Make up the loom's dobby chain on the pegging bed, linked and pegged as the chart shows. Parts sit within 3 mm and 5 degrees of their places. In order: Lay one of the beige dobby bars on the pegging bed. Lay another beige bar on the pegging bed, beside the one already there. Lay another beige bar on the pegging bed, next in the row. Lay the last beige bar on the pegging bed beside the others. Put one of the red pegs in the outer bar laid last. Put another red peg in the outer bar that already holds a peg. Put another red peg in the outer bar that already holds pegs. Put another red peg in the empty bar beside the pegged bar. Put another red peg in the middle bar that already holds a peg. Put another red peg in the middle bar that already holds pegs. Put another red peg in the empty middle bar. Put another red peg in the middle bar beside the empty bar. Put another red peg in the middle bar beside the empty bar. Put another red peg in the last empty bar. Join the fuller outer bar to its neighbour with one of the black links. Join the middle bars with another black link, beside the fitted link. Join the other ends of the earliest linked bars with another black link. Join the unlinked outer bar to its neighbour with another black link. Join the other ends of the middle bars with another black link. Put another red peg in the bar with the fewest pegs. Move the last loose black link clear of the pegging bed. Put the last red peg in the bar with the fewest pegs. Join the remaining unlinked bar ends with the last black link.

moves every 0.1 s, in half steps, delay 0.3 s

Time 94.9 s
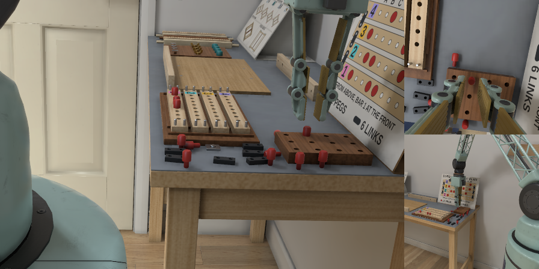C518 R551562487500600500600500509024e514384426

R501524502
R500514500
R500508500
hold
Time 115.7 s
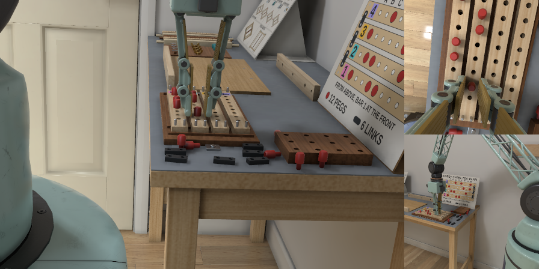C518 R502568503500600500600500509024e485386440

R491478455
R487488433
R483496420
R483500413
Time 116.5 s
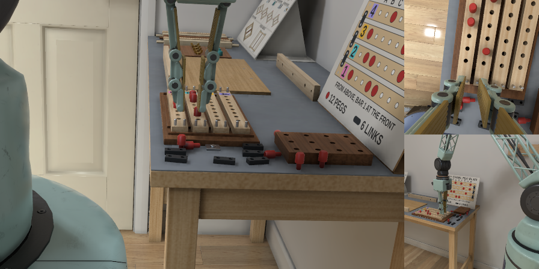C518 R498561482500600501600500509024e482373426

hold
hold
hold
R500522500
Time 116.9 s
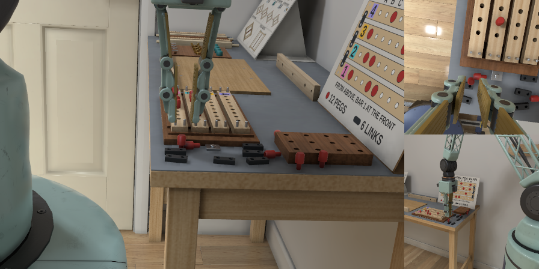C518 R496562472500600501600500509024e482371423

R500542500
R500542500
R500524500
R500512500
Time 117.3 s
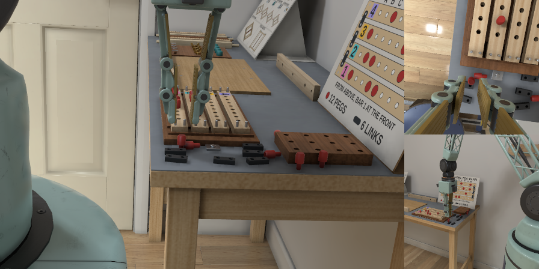C518 R496565473500600500600500509024e483374427

R500508500
R500502500
hold
hold
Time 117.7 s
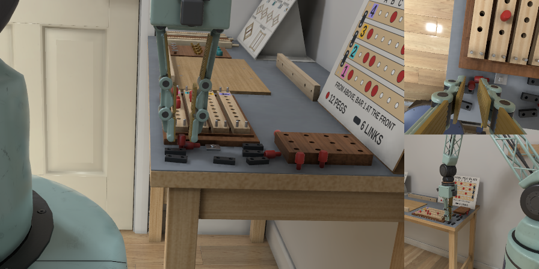C518 R496571473500600499600500509024e484377430

R500500500
R500500500500500500476
hold
R500500500
hold
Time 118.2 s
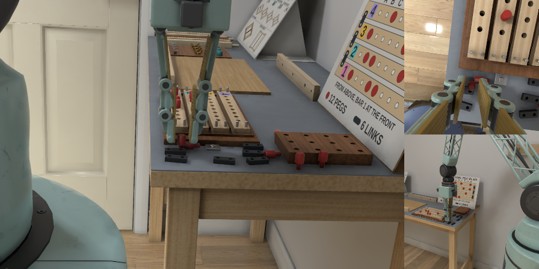C518 R496571473500600500600500509024e484377430

hold
hold
hold
hold
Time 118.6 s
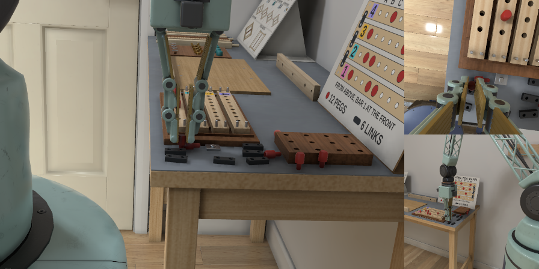C518 R496571473500600500600500509012e484377430

R500486500
R500470500
R500456500
R501454504
R505460526
R508474550
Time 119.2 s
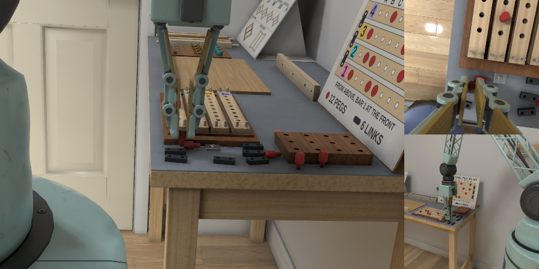C518 R496566473500600500600500509012e483373426

R513486575
R516492591
R518498601
R518500601
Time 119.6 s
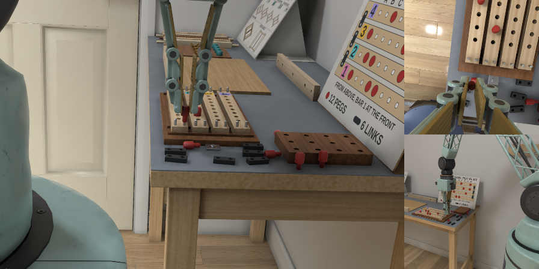C518 R497558480500600499600500509012e482372425

R518502599
R518502599
R518502601
R518502599
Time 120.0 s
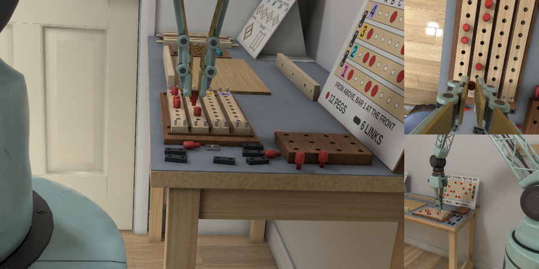C518 R502557502499600497600501509012e483381435

R516504599
R517506597
R515508583
R512510563
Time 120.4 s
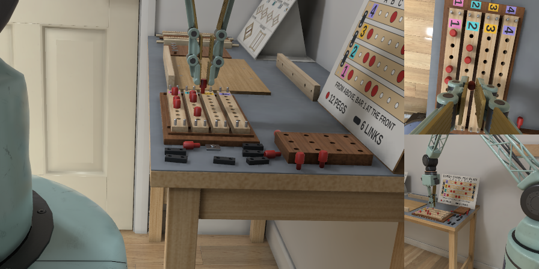C518 R506557523499600497600501509012e485392445

R506506534
hold
R499500498
hold
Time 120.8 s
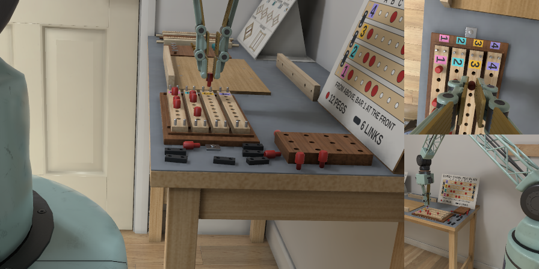C518 R508559539500600498600501509012e486401452

R501504502
R499518502
R498532501
R500530500
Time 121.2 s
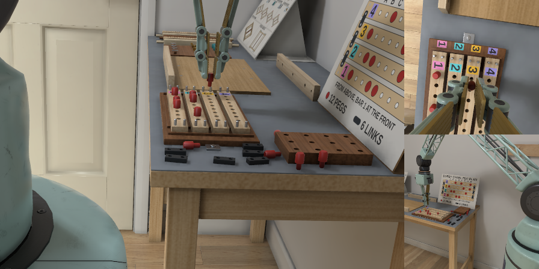C518 R508559540500600500600500509012e486400452

R500520500
R500516500
R500518500
R500512500
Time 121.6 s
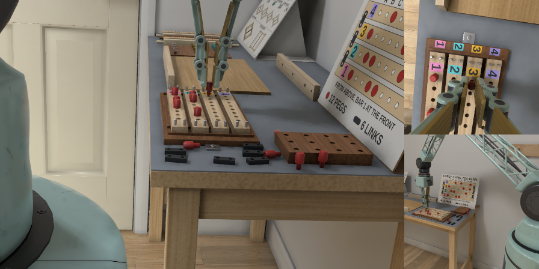C518 R508564540500600499600500509012e486403454

hold
hold
R500502500500500500511
hold
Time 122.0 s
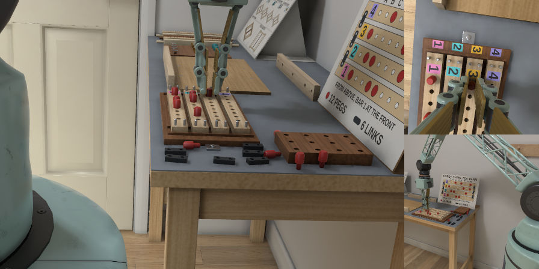C518 R508567540500600500600500509012e487404455

hold
hold
hold
hold
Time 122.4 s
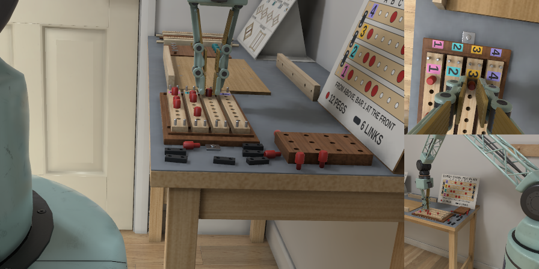C518 R508567540500600500600500509024e487404455

R500484500
R503472495
R511472474
R523484448
R534490422
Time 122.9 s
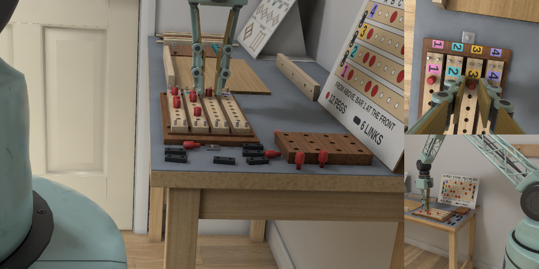C518 R508565540500600500600500509024e486402453

R540490405
R544494398
R544498398
R544500398
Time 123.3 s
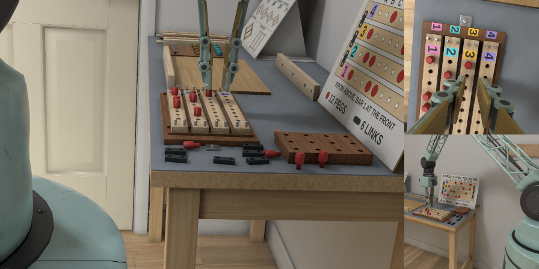C518 R514562527500600501600500509024e491393444

R544500398
R544500398
R544500400
R544500398
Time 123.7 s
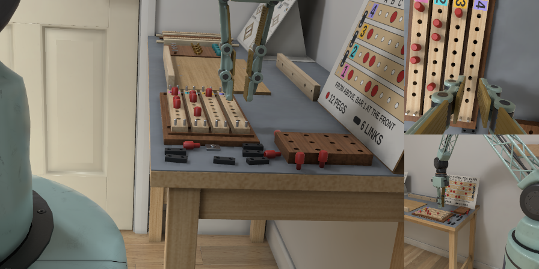C518 R523561504500600502600500509024e498384433

R544500398
R544500400
R543502402
R537502417
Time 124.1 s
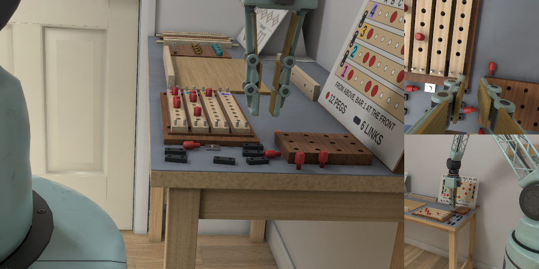C518 R533561482500600502600500509024e505377422

R529504435
R515504466
R505502490
R501500502
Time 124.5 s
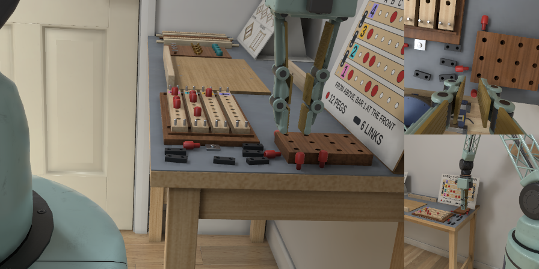C518 R542562462499600502600500509024e512373413

hold
hold
hold
R500526500
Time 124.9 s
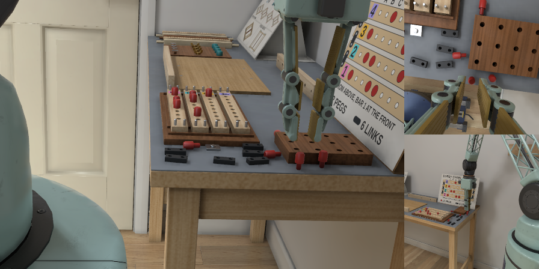C518 R543562459500600500600500509024e512373413

R500548500
R501546502
R499524498
R500512500
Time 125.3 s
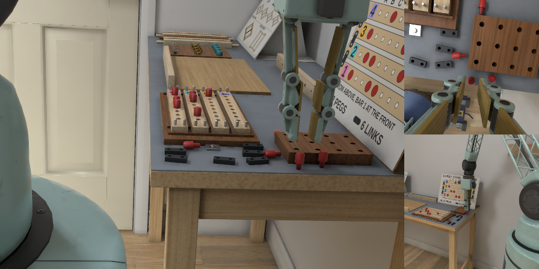C518 R543566459500600500600500509024e514377416

R500510500
hold
hold
hold
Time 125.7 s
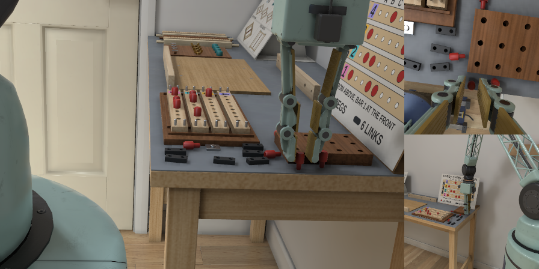C518 R543571459500600499600500509024e516380419

R500500500500500500476
hold
hold
hold
hold
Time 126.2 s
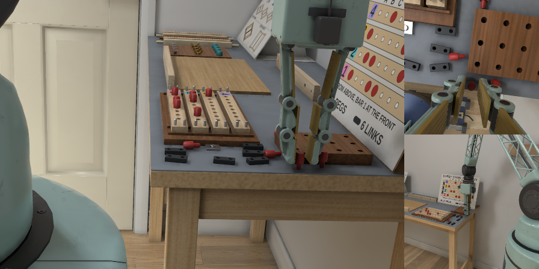C518 R543572459500600500600500509023e516380419

hold
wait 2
R500486500
R501470502
R500456500
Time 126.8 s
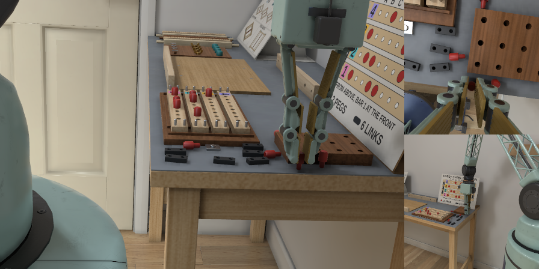C518 R543572459500600500600500509012e516380419

R497454505
R486460523
R471474546
R457486568
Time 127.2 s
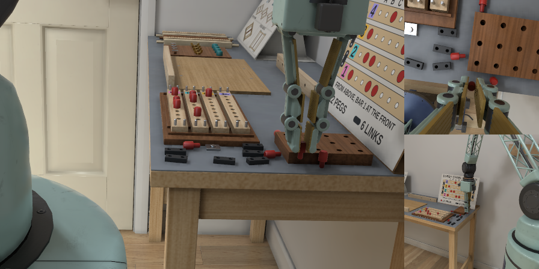C518 R543565460500600500600500509012e512374414

R447490584
R442496589
R444500587
R444502587
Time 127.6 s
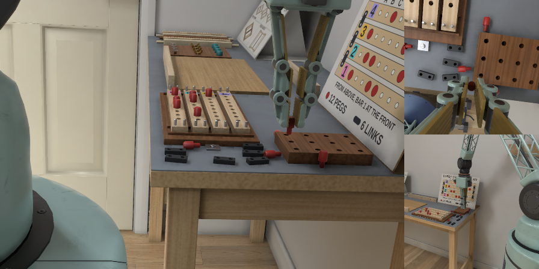C518 R536559471500600499600500508012e504374419

R442502589
R442502589
R446506586
R454506573
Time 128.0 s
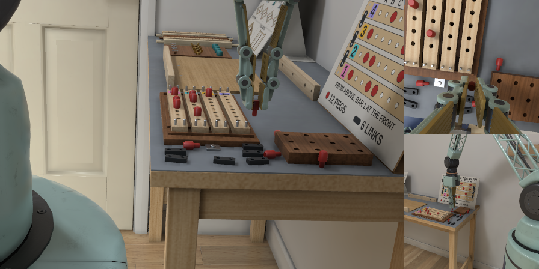C518 R523558490501600498600499509012e495379429

R464508556
R480506531
hold
hold
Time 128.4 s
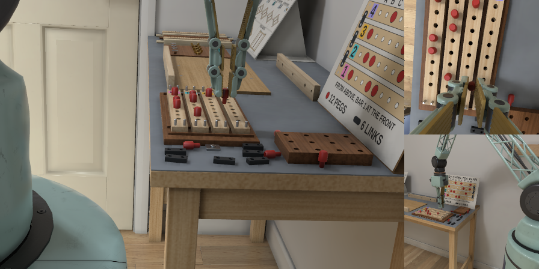C518 R512559508501600498600499509012e488385438

hold
hold
hold
R500518500
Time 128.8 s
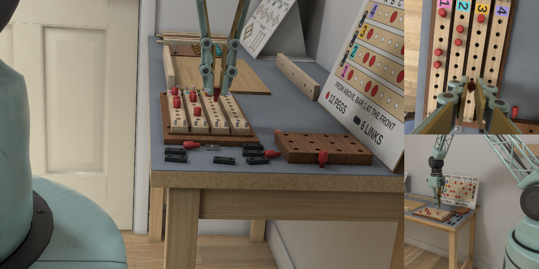C518 R511560510500600500600500509012e488385438

R502534499
R502532501
R500518500
R500514500
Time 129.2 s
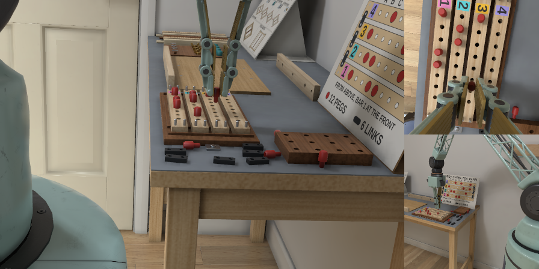C518 R511562510500600499600500509012e489387440

R500518500
R500512500
hold
hold
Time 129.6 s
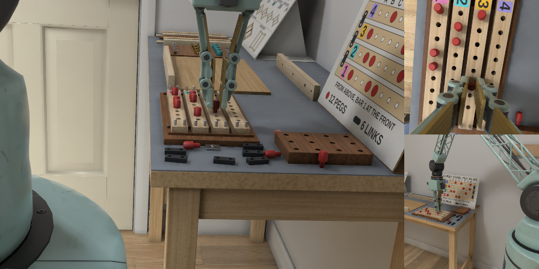C518 R511567510500600500600500509012e490390442

R500500500500500500511
hold
hold
hold
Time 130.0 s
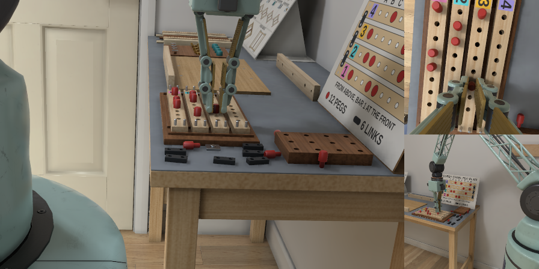C518 R511568510500600500600500509012e490390442

hold
hold
R500484500
R503468497
R515466481
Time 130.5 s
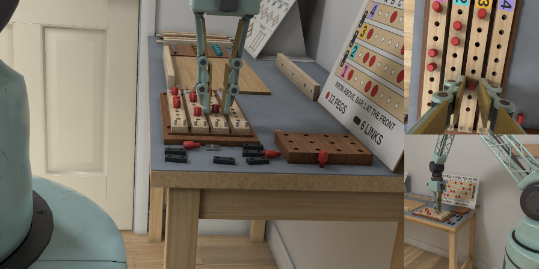C518 R511568510500600500600500509024e490390442

R531480464
R547490447
R556494434
R563496428
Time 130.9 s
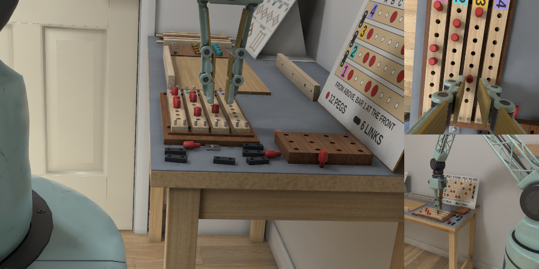C518 R514562506500600500600500509024e491385437

R563498428
R561500429
R561500430
R561500430
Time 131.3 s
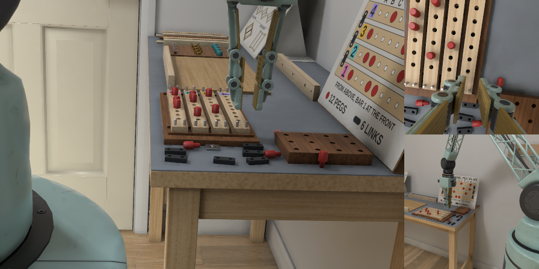C518 R527561491499600501600501509024e500380428

R561502429
R561500429
R559500431
R552504441
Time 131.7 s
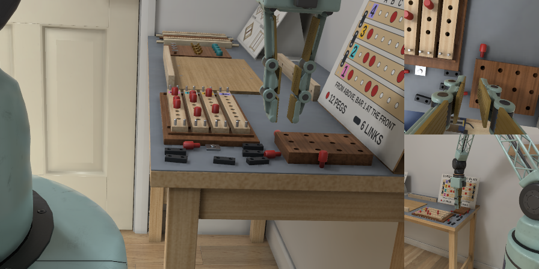C518 R541562475499600501600501509024e509377420

R539504455
R521502477
R506500492
hold
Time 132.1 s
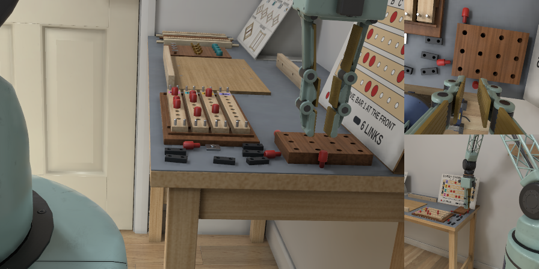C518 R552562463499600501600501509024e517376413

hold
R498526501
R498548501
R501546502
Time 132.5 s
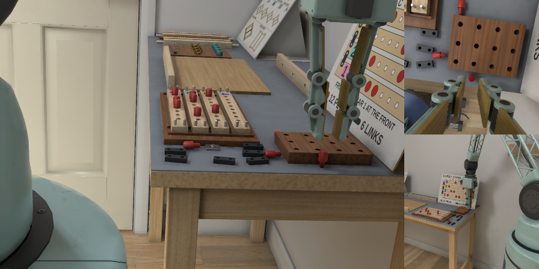C518 R553562461500600500600500509024e518376413

R500524500
R500512500
R499510498
hold
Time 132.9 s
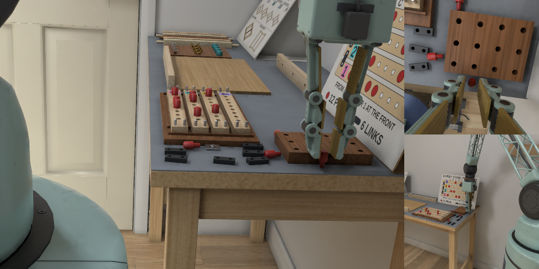C518 R553570462500600499600500509024e521381418

hold
hold
R501500502500500500477
hold
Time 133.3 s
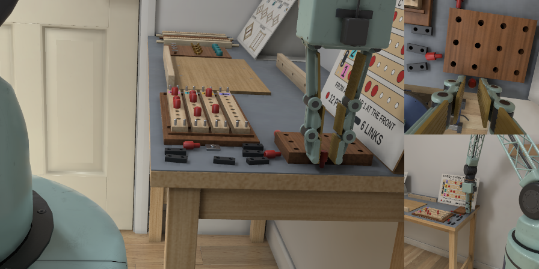C518 R553572461500600500600500509024e521382418

hold
hold
hold
hold
hold
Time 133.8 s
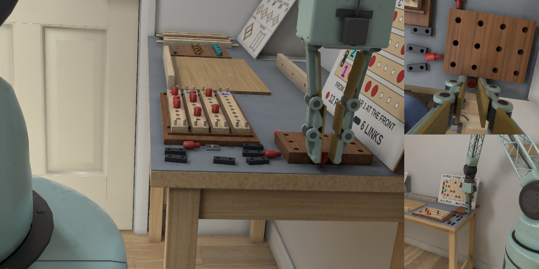C518 R553572462500600500600500509013e521382418

hold
R500486500
R500470500
R499456498
R497454503
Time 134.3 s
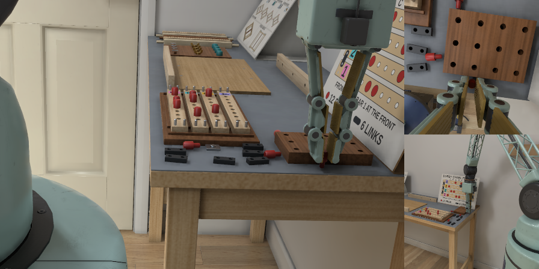C518 R553571462500600500600500509012e521381418

R482460516
R464472533
R445484547
R434492559500500500500
